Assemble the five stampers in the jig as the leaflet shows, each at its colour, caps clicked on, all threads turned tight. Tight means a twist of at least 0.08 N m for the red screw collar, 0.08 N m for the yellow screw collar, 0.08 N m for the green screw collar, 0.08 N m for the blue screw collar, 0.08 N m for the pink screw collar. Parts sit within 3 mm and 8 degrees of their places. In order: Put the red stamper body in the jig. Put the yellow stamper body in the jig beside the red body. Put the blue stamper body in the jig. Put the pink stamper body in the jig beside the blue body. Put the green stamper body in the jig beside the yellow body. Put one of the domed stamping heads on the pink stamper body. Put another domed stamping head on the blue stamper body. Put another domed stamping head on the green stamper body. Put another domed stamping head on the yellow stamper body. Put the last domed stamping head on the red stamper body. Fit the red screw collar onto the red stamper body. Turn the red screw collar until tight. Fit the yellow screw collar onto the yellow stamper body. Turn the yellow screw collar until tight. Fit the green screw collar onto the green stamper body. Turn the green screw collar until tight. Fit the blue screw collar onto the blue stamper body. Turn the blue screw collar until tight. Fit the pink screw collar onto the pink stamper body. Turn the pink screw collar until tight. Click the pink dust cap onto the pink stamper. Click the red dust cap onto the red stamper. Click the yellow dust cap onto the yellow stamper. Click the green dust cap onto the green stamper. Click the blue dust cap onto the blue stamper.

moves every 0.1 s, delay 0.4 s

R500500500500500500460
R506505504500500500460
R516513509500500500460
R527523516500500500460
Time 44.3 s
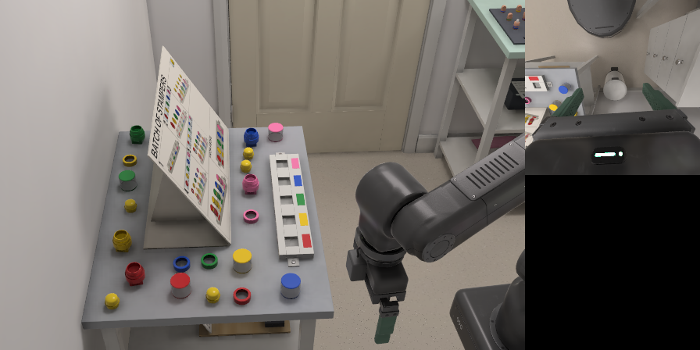C541 R546697398500600500514500401110e626597420

R536533521500500500475
R540539523
R540542523
R537543522
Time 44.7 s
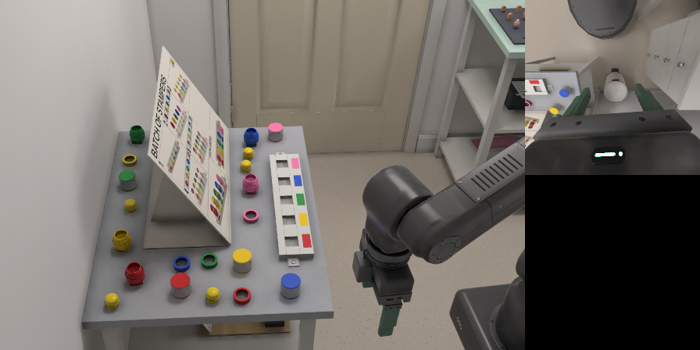C541 R550701401500600500514500401072e627597421

R533543519
R524538514
R514531508
R506519504
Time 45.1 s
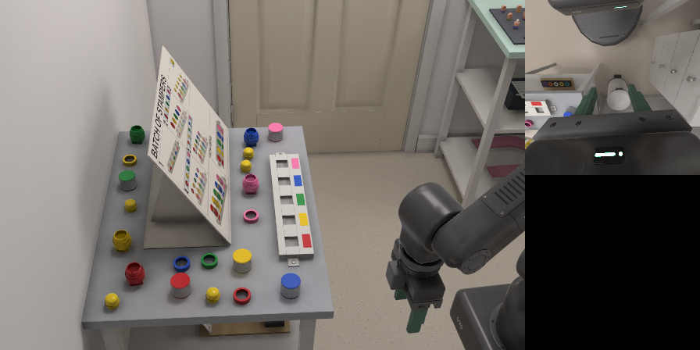C541 R567718411500600500514500401058e633597424

R502508501
hold
hold
hold
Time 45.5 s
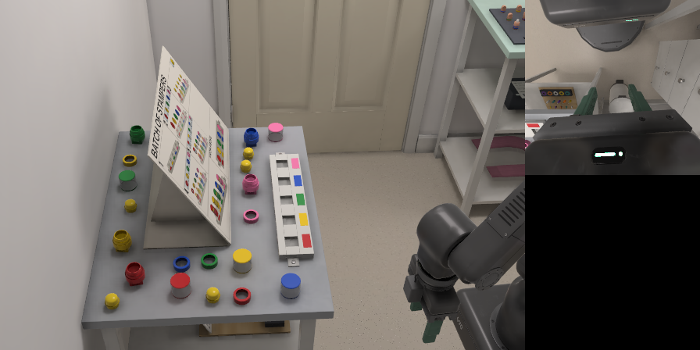C541 R576733416500600500514500401058e627597421

R500497500e501497500
R500490500e501490500
R500481500e502483501
R500476500e504479502
R500475500e505478502
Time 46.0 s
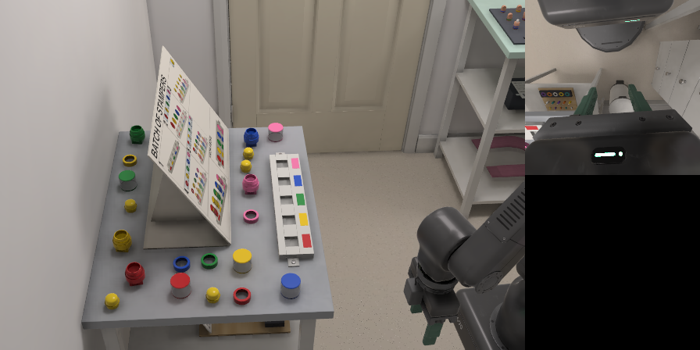C541 R576734416500600500514500401058e625597420

R500477500e502479501
R500483500e495479498
R500492500e491486496
hold
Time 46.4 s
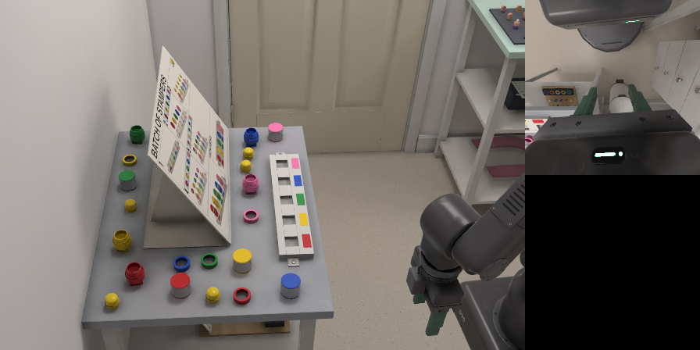C541 R576726416500600500514500401058e627591421

hold
hold
hold
hold
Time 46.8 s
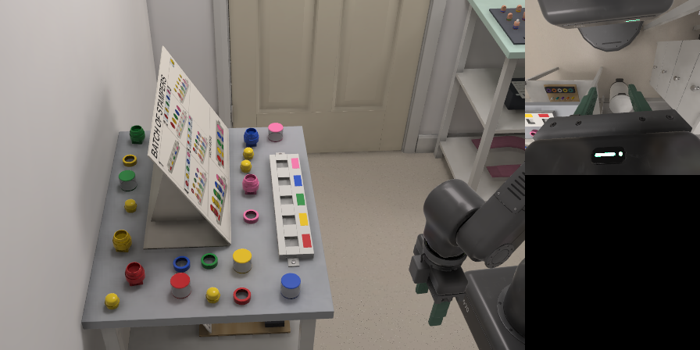C541 R576720416500600500514500401058e625583420

B502496500
B506490499
B510481497
B515473496
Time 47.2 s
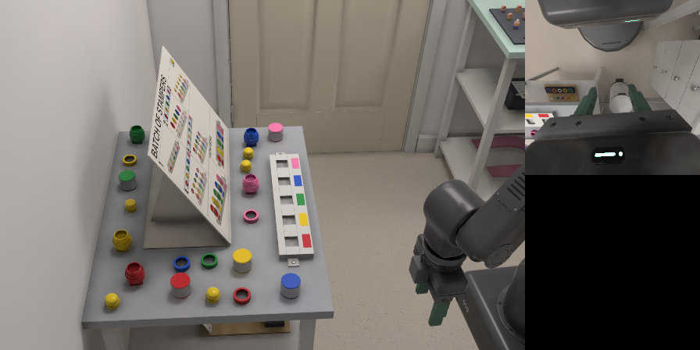C541 R576720416500600500514500401058e625583420

B519465495
B522458495
B525452494
B528448493
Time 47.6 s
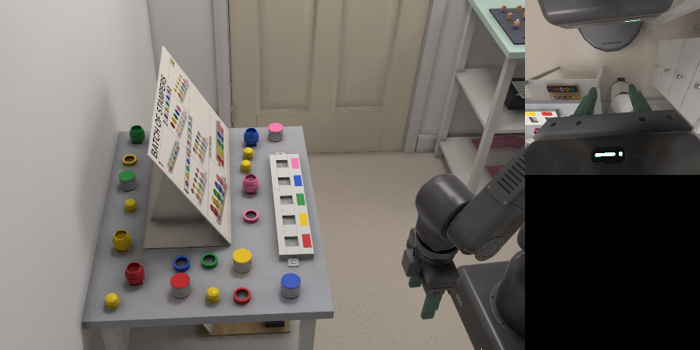C541 R572720421500600500514500401058e622583424

B530444492
B532441492
R500500501 B533438492
B533438492
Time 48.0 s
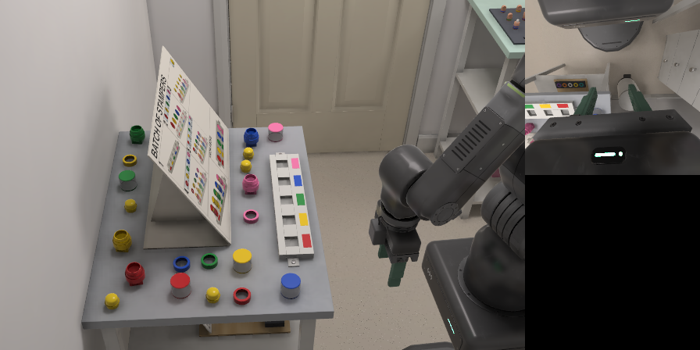C541 R560720439500600500512500401058e611583440

B533438492
B532440492
B531443493
B529447493
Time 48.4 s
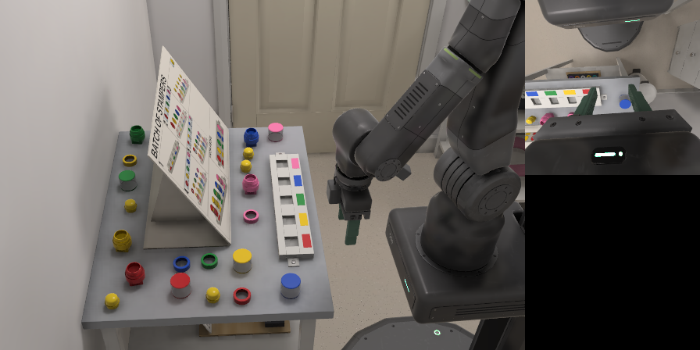C541 R543720465500600500510500400058e594583464

B526451494
B523456494
B520463495
B516471496
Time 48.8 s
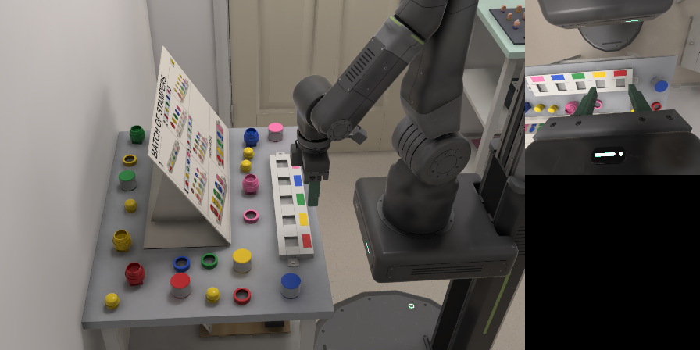C541 R526720491500600500508500400058e578583489

B511479497
B507486498
hold
hold
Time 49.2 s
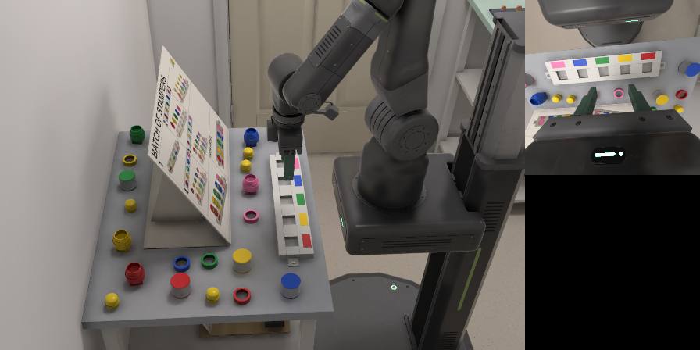C541 R516720509500600500506500400058e566583508

hold
hold
hold
R493500490
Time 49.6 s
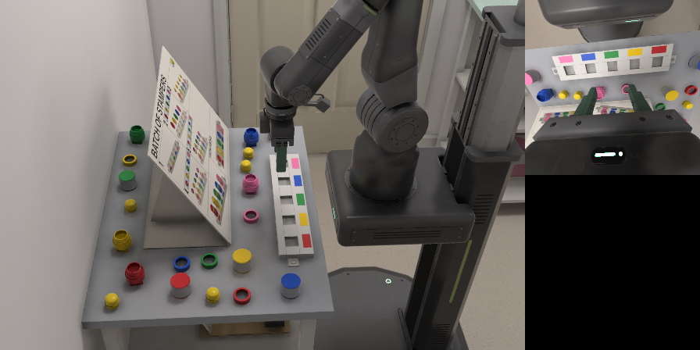C541 R513720514500600500505500400058e563583514

R484500479
R475500467
R470500460
R466501455
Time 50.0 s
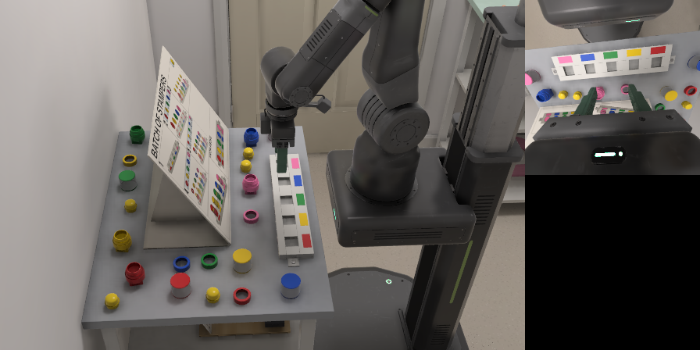C541 R513720514500600500505500400058e563583514

R465501453499501500500
R464501453
R464502453499501501500
R464503454500501501500
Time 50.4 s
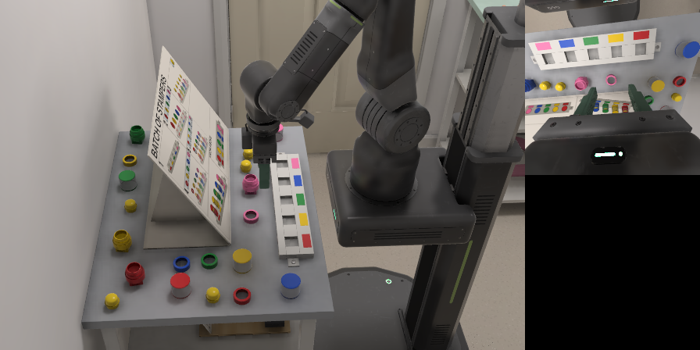C541 R504720501500600501505501400058e555585508

R464504454500501501500
R462505456
R460506459499501500500
R457508463
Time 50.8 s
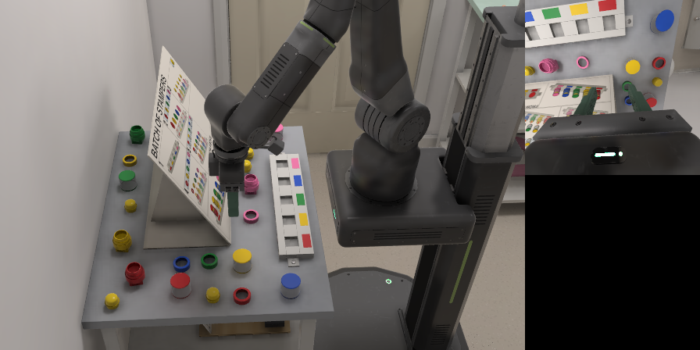C541 R486721478500600500504500400058e542589497

R454511469
R451515482499499501500
R449517495499498501500
R453520506500498500500
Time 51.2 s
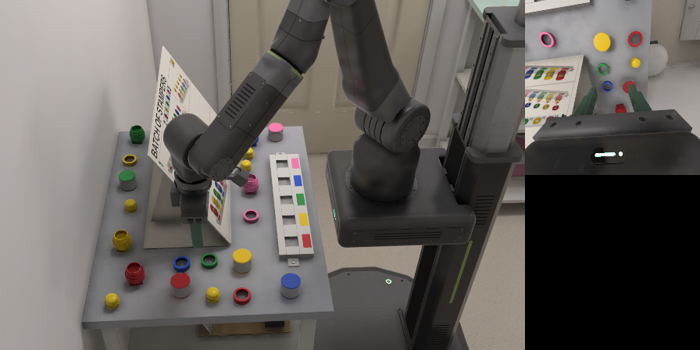C541 R472723462500600501503501400058e530596485

R460521511500498500500
R473521510
R485517507
R494510504
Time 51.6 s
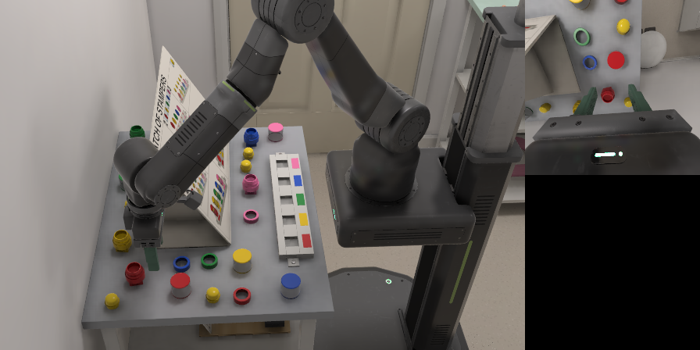C541 R448730453500600500504500400058e515608477

hold
hold
R501499501500499500500
hold
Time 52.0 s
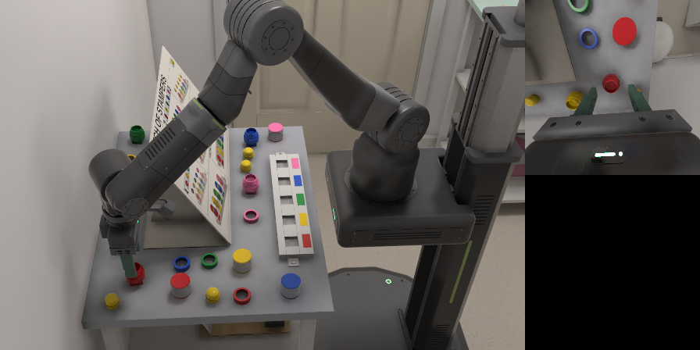C541 R438738456500600500506500400058e504617476

hold
hold
hold
R501498501
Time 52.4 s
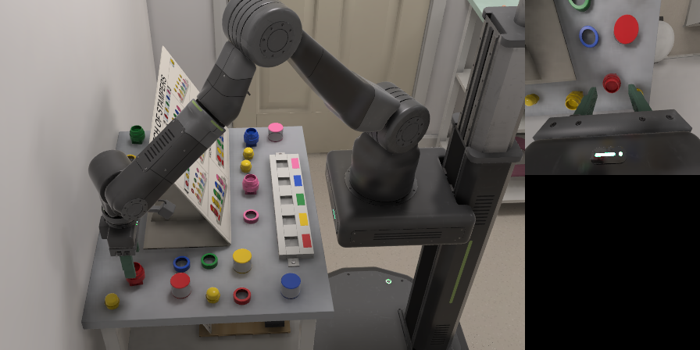C541 R438739456500600500506500400058e503618476

R502497501
hold
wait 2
R500512501
R500524501
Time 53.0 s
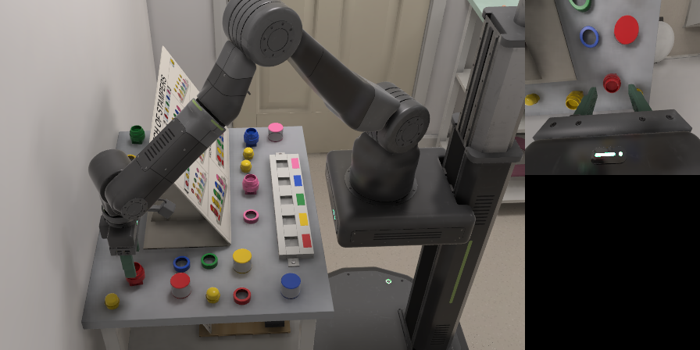C541 R438739456500600500506500400058e503618476

R501526501
R501519501
R501511501
R501505501499500500475
hold
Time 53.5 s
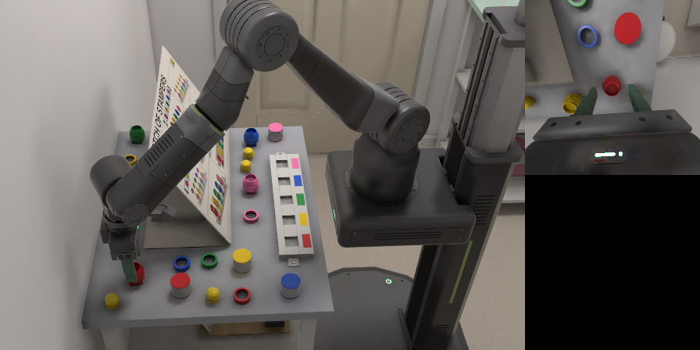C541 R438744456500600500506500400058e501620475

hold
hold
hold
hold
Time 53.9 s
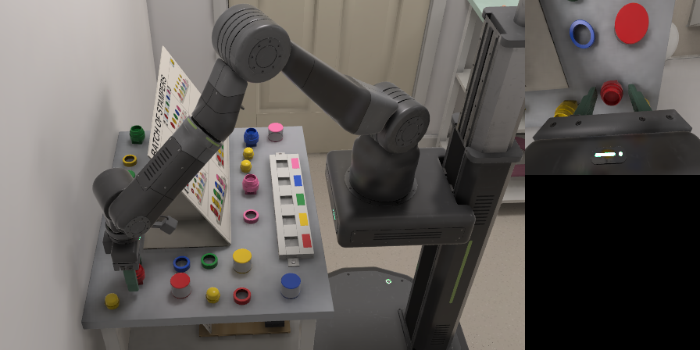C541 R438750456500600500507500400058e499623474

R501497501
R503488500
R508477499500501501500
R522471495500502501500
R537472492500503500500
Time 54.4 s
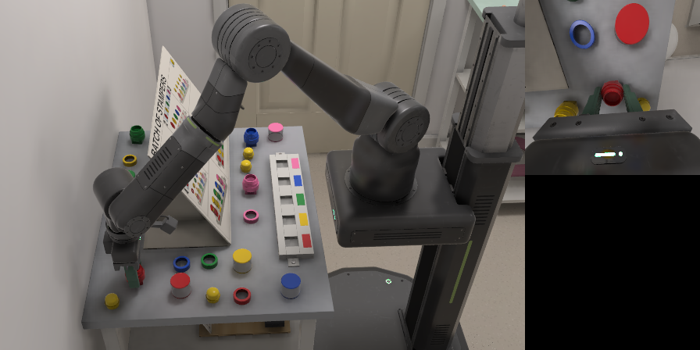C541 R438750456501600500506500400038e499623474

R549477491500504500500
R556483495500504500500
R559490504500503500500
R559495514500503500500
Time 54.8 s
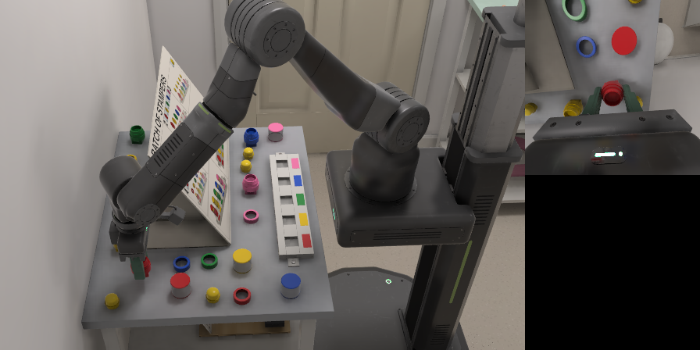C541 R444741455500600500504500400038e504617475

R557499522
R556500526500502499500
R555501529500502499500
R554501530500502499500
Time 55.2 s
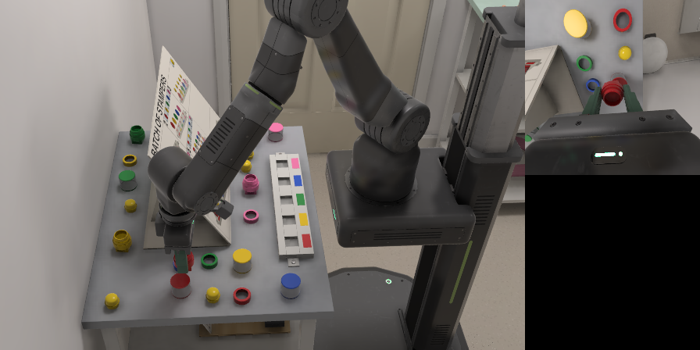C541 R468735454499600500499500400038e520605476

R554502530
R553504529500501499500
R549508527
R543512524500501500500
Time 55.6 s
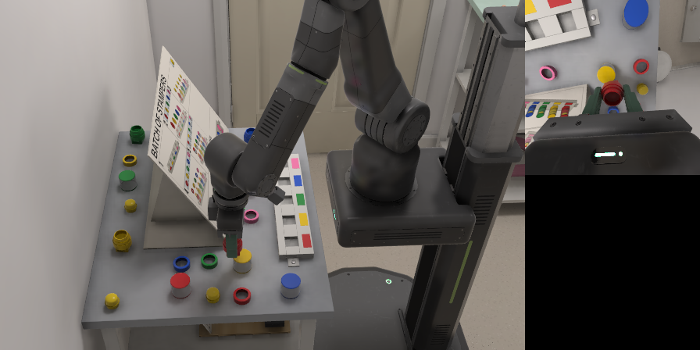C541 R491735466499600500496500400038e532597482

R530515517500501500500
R518515510
R508510505
hold
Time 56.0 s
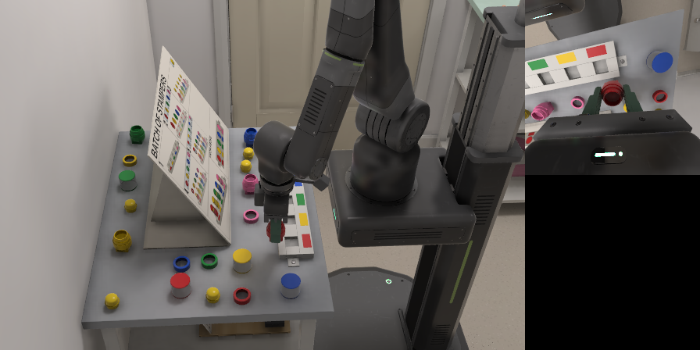C541 R513738477500600500495500400038e542592486

hold
hold
hold
hold
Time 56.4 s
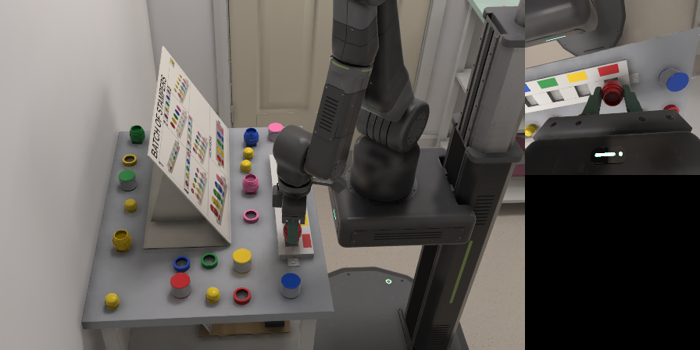C541 R520743481500600500494500400038e540594481

R500501499
hold
R499500500
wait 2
R501503501500501500500
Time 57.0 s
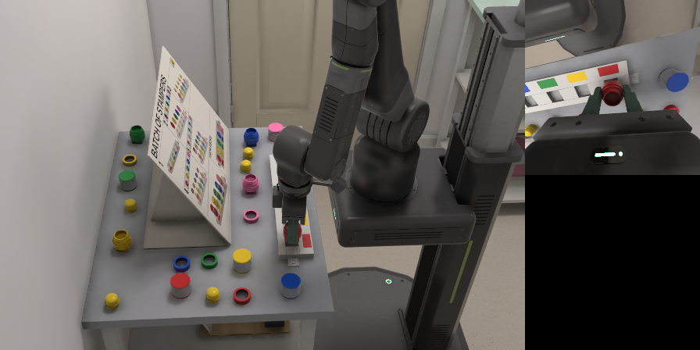C541 R520743481500600500494500400038e540594480

R501506502
R500507502
R500506502
R500506501
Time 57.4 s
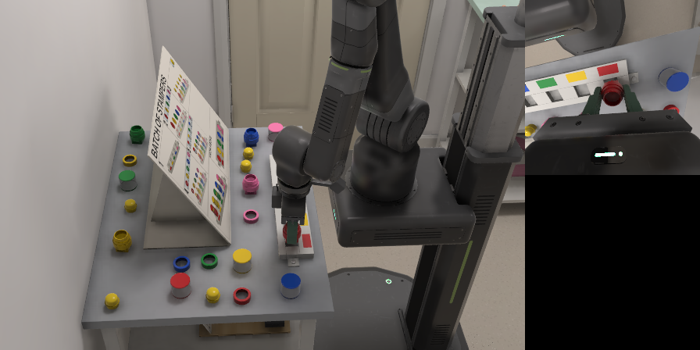C541 R519743481500600500494500400038e540594480

R500506501
R500505501
R501504501
R501502500
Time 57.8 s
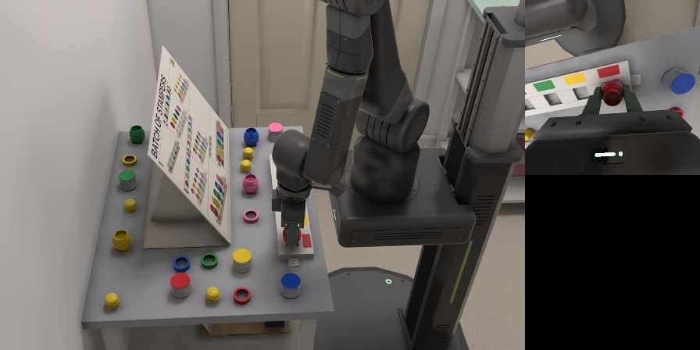C541 R519746481500600500493500400038e537597477

hold
hold
R500500501500500500513
hold
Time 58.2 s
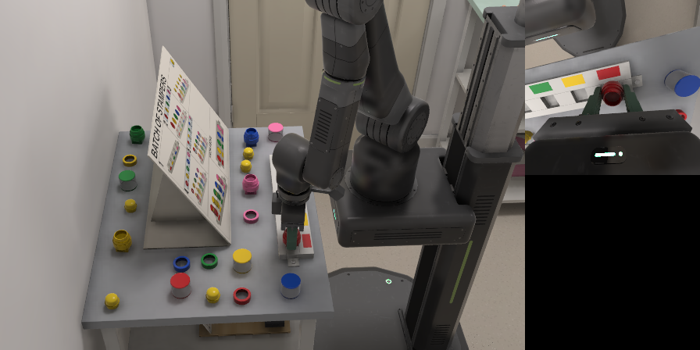C541 R519748482500600500493500400038e534599474

hold
hold
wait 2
R500498501
R499487500500501500500
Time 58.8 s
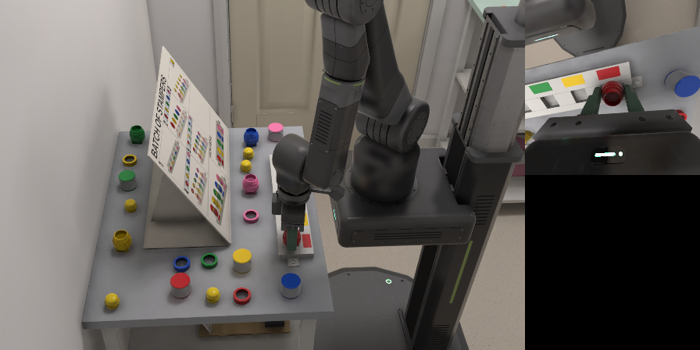C541 R519748481500600500493500400051e534599474

R497476499500502500507
R485474495500505501500
R470478489500508502500
R454485482501512503500
R444491478501516504500
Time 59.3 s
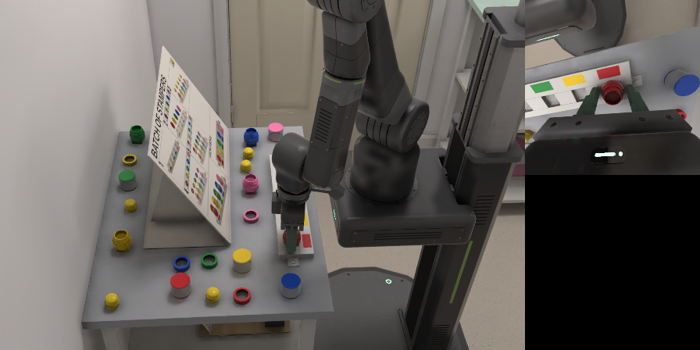C541 R519747481500600500492500400051e536597476

R440496476501517504500
R440499477502516504500
R439500477502516504500
R439500477502516505500
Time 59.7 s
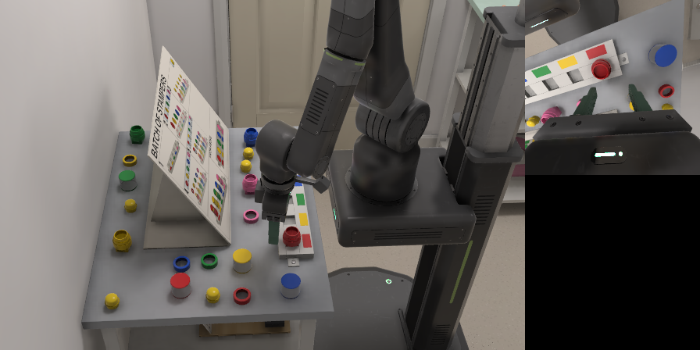C541 R507737477497600500481500402058e541592485

R439501480502515505500
R439501482502513504500
R438502489501511503500
R438502498501508503500
